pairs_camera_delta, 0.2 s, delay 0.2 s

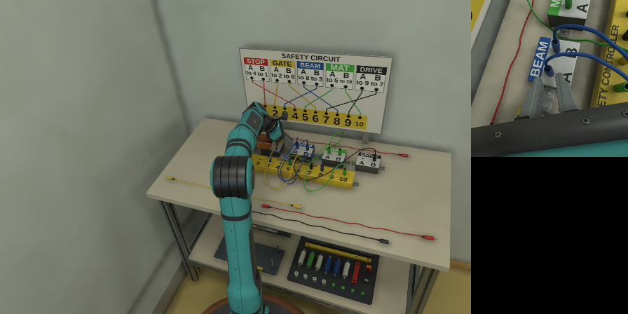R 247 -69 1654, 74 49 46, 3 66 -75, 20. Base. Camera 1150, -14 -74 -66

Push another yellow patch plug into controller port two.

position x=-35 y=-45 z=-42 rotation rx=+0.0 ry=-0.3 rz=+1.1 | base forward=+0 left=+0 turn_left=+0.0
